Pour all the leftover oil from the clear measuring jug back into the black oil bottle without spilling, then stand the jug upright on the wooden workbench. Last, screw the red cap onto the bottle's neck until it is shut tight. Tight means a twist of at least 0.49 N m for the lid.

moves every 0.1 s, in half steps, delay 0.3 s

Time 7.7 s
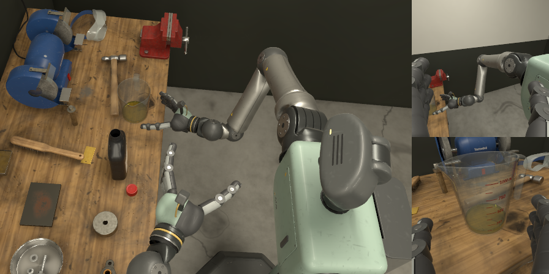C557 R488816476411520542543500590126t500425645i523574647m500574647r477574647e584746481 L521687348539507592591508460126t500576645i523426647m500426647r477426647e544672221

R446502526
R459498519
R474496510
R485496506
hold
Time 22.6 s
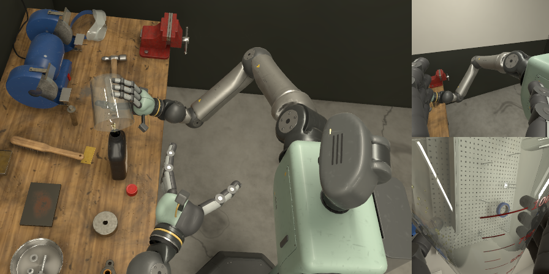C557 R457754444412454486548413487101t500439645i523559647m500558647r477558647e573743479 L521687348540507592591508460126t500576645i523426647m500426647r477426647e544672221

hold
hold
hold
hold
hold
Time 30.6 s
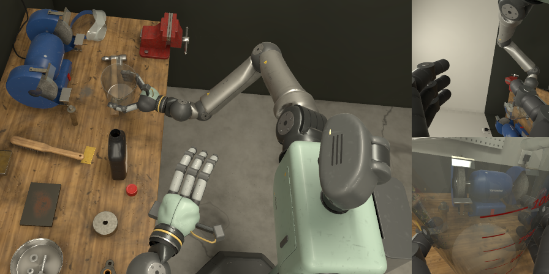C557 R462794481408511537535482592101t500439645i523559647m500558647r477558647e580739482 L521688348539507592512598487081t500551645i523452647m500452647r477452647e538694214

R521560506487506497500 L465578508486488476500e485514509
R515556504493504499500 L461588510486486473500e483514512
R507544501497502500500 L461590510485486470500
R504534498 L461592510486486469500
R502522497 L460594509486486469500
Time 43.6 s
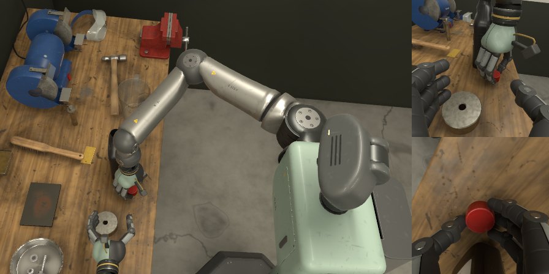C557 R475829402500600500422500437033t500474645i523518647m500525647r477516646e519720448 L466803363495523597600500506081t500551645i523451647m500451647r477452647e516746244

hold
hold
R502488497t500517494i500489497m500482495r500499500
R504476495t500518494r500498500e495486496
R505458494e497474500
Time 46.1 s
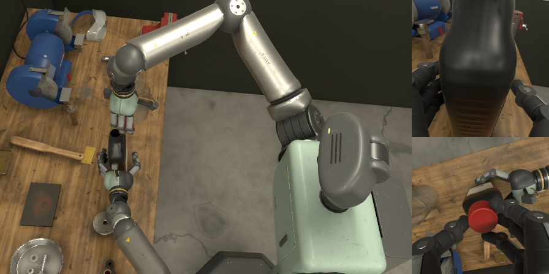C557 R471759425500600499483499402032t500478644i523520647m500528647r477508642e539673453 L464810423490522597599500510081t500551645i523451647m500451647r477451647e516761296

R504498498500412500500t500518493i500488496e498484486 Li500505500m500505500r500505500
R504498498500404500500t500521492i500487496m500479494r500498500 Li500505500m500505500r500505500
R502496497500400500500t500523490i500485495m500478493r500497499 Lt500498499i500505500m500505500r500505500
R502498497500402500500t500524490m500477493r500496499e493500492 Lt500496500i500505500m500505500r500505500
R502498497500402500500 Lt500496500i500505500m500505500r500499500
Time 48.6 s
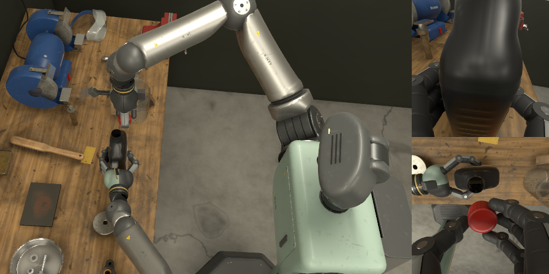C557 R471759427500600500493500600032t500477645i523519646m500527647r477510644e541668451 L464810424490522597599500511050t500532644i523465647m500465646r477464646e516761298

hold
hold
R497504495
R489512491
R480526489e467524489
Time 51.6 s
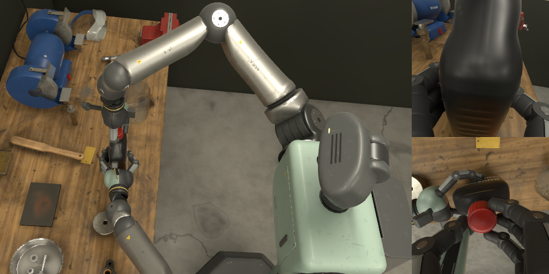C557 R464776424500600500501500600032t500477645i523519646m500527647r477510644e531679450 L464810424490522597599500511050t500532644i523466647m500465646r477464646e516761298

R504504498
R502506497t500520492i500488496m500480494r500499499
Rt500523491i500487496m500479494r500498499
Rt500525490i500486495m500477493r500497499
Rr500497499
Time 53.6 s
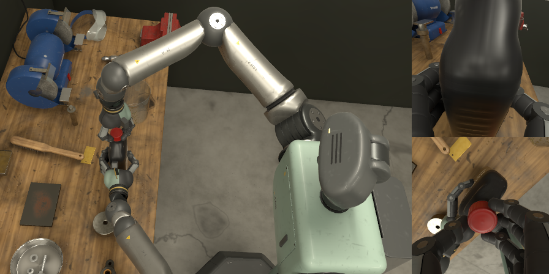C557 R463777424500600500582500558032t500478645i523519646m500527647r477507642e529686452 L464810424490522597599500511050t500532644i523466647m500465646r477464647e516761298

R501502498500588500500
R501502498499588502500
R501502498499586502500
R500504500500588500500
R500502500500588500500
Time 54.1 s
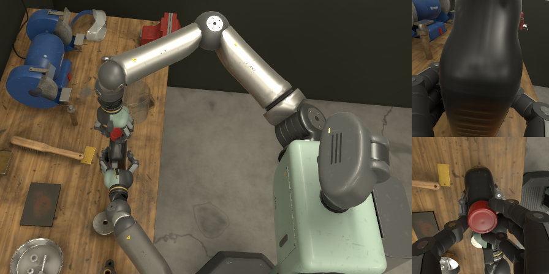C557 R462777424500600500598500482032t500478645i523519646m500527647r477507642e528690453 L464810424490522597599500510050t500532644i523466647m500465646r477464647e516761298

R501502498502588501500
R503502500500588503500
R503502500499586502500
R504504501500588500500
R504502501500586500500
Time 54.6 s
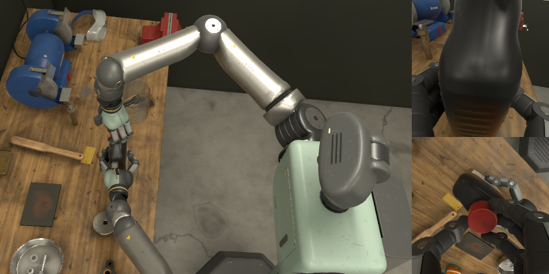C557 R462777425499600500556501417032t500478645i523519646m500527647r477507642e528694455 L464810424490522597599500511050t500532644i523465647m500465646r477464647e516761298

R504502498502586501500
R504504498502580501500
R504504498500568500500
R504504498500554500500
R504502498500540500500
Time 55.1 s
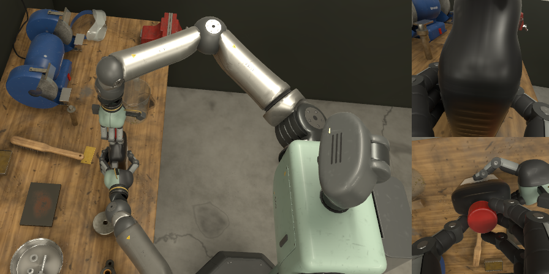C557 R462778425499600501480500402032t500478645i523519646m500527647r477507642e528695455 L464810424490522597599500510050t500532644i523465647m500465646r477464647e516761298

R504504498500530500500
R504504495500528500500
R504502495500528500500 Lt500473492i500517496r500514497
R504504495500528500500
R502504497500528500500
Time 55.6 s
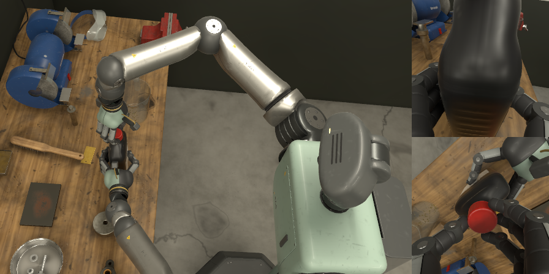C557 R462778426499600500443500418032t500478645i523519646m500527647r477507642e528695455 L464810424490522597599500510050t500532644i523465647m500465646r477464647e516761298

R504504498500526500500
R504504498502526501500
R504504495502528501500
R504504495500528500500
R502504497500528500500
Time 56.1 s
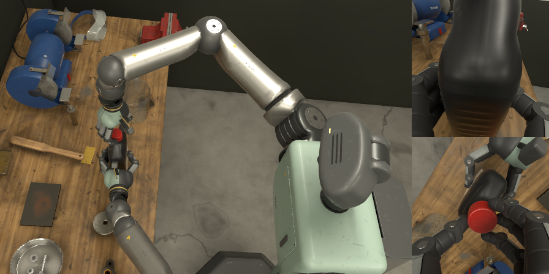C557 R463778426499600500424499435032t500478645i523519646m500527647r477507642e528696456 L464810424490522597599500510050t500532644i523466647m500465646r477464646e516761298

R502504497500528500500
R502504497500528500500
R504504495501528498500
R504504495501528498500
R502504497500528500500
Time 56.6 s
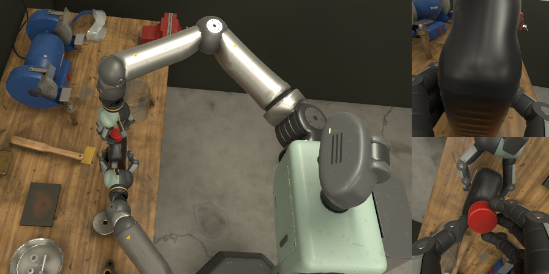C557 R463778426499600500410499455032t500478645i523519646m500527647r477507642e528696456 L464810424490522597599500510050t500532644i523466647m500465646r477464646e516761298

R502504497500530500500
R504504498500526500500
R502504497500518500500m500476492
R502504497500514500500 L500498497499496502500
R501504496500514500500
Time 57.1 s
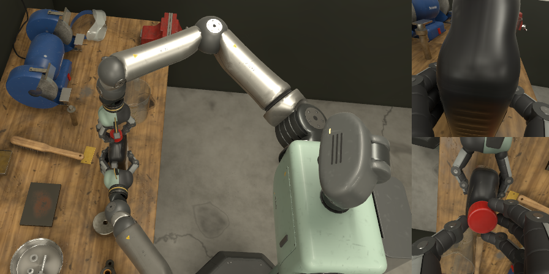C557 R463778426500600500403500476032t500478645i523519646m500527647r477507642e528695456 L464810424491522597600500509050t500532644i523465647m500465647r477464647e516760298

R502504497500514500500
R502504497500514500500
R502502497500514500500
R502504497500514500500
R502504497501514498500
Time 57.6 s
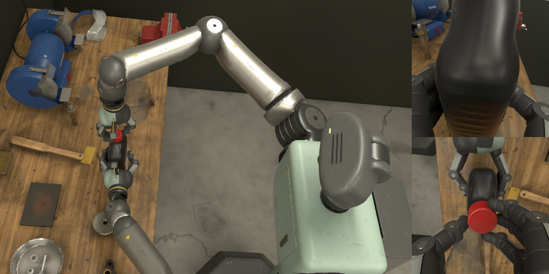C557 R463778426499600500401499487032t500478645i523519646m500527647r477507642e529696456 L464810423491523597600500509049t500532644i523465647m500465647r477464647e516760298

R502498497500498500500 L502498497500500500500
hold
hold
hold
hold
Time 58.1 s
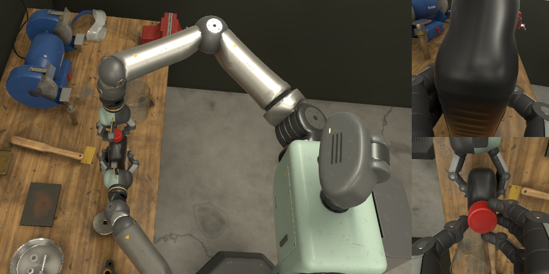C557 R463778426499600500401499488032t500478645i523519646m500527647r477507642e529695456 L464810423493523597600500507049t500532644i523465647m500464647r477464647e516760299

Rt500513496i500493498m500487497
Rt500499500i500499500m500499500
Ri500501500m500501500r500501500
hold
Rt500500499i500501500m500501500r500502500
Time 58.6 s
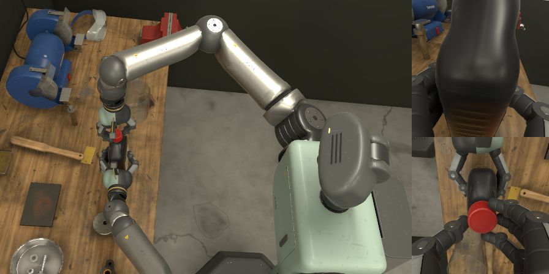C557 R463778426499600500401499489033t500477645i523519646m500527647r477507642e529695456 L464810423493523597600500508049t500532644i523465647m500464647r477464647e516760298

Ri500502500r500502500
Rt500496500i500506500m500504500r500507501
Rt500491500i500512500m500508499r500518503
Rt500487500i500514500m500510499r500527504
Ri500511500
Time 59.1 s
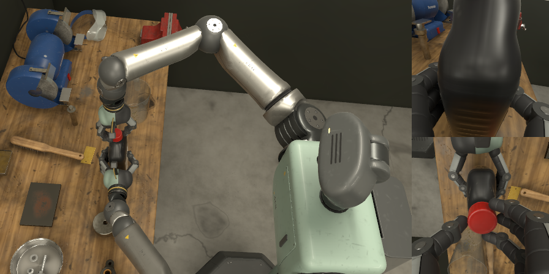C557 R463778426499600500401499490038t500474645i523521646m500530647r477508642e529695456 L464810423492523597600500509049t500532644i523465647m500465647r477464646e516760298

Rt500494500m500504500r500512501
Rt500498500m500501500
R504494498m500499500r500502500 Lt500486497i500509498m500508499r500507499
R503486500m500497500 Lt500499500i500500501m500500501r500500501
R507474498 Lt500501500i500499500m500499500r500499500
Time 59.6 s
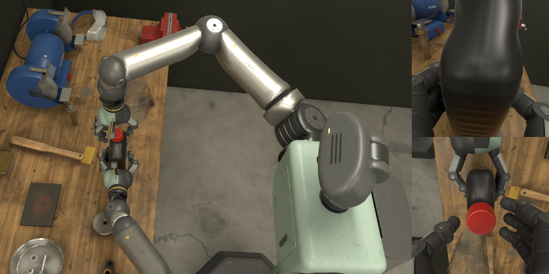C557 R463778426499600500401499490059t500463645i523535646m500539646r477535646e529695456 L464810423491523597600500509050t500532645i523466646m500465647r477464646e516760298

R511462496
R522452495 Lt500500499i500500499m500499499r500499499
R537444491m500499500 Li500499500r500499500
R550444489e533444503 L505496494t500504500i500495500m500495500r500495500
R556452488e536444503 L506496487t500510500i500492500m500492500r500492500
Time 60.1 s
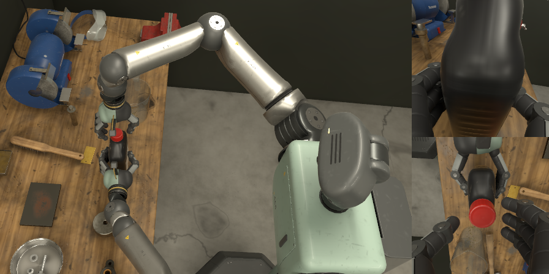C557 R464772425499600500401499490057t500463645i523536646m500537646r477536646e531689456 L464810423491523597600500509055t500536645i523464647m500463647r477463647e516760298

R550464489e532458502 L506496474t500513500i500490500m500490500r500490500
R536478490e520474501 L504496460t500512500i500490500m500490500r500490500e500512462
R521488493 L505494445i500494500m500494500r500494500e498510445
R509494495 L508490429m500498500r500498500
L508484419r500501500
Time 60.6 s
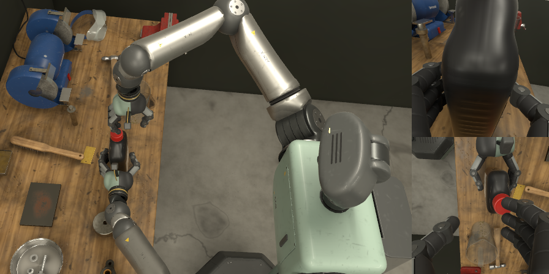C557 R476760423499600500401499490056t500463645i523536646m500536646r477536646e541677459 L465809420491523597600500509073t500545645i523455647m500454647r477454647e516761292

L510478411
L510476416
L510480426e502484430
L509484443e501484450
L507488462
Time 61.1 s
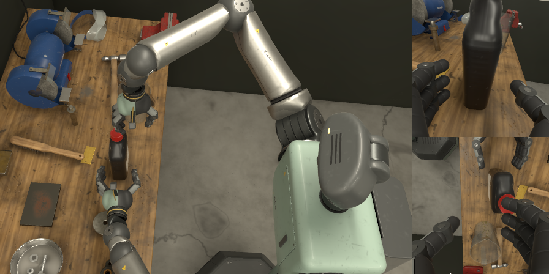C557 R478759422499600500401499490056t500463645i523536646m500536646r477536646e542677459 L466806400491523597600499510082t500550645i523451647m500451647r477451647e516761268

L505492478
hold
hold
L501498498
L502498497500500503500
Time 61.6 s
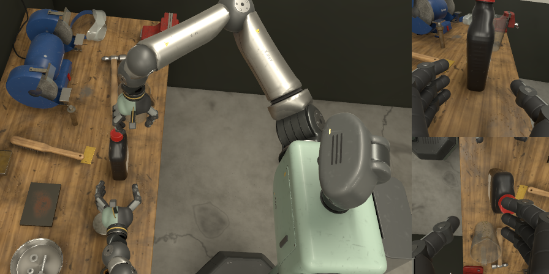C557 R478759423499600500401499490056t500463645i523536646m500536646r477536646e542677459 L468803389491523597600499509082t500551645i523451647m500451647r477451647e516758259

L502498497
L502500497500500500500
hold
hold
hold
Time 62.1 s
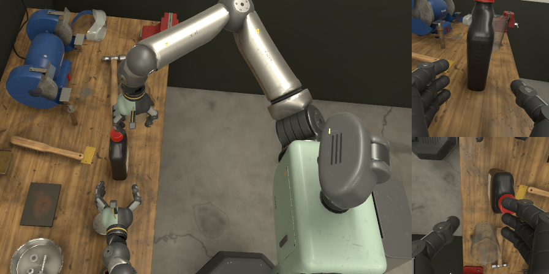C557 R478759423499600500401499490056t500463645i523536646m500536646r477536646e542677459 L468803388491523597600500509082t500551645i523451647m500451647r477451647e516758259

hold
hold
hold
hold
hold
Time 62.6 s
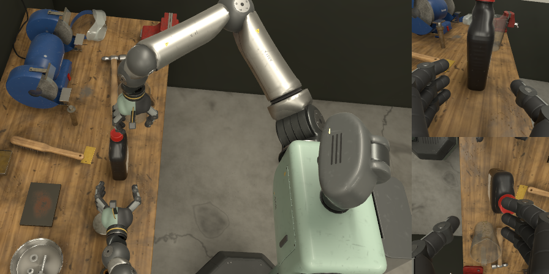C557 R478759423499600500401499490056t500463645i523536646m500536646r477536646e542677459 L468803389491523597600500509082t500551645i523451647m500451647r477451647e516758259

hold
hold
hold
hold
hold
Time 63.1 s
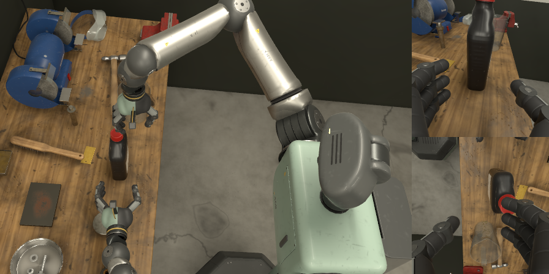C557 R478759423499600500401499490056t500463645i523536646m500536646r477536646e542677459 L468803389491523597600500509082t500551645i523451647m500451647r477451647e516758259

hold
hold
hold
hold
hold
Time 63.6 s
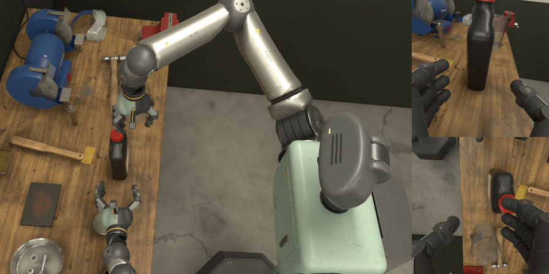C557 R478759423499600500401499490056t500463645i523536646m500536646r477536646e542677459 L468803389491523597600500509082t500551645i523451647m500451647r477451647e516758259

done
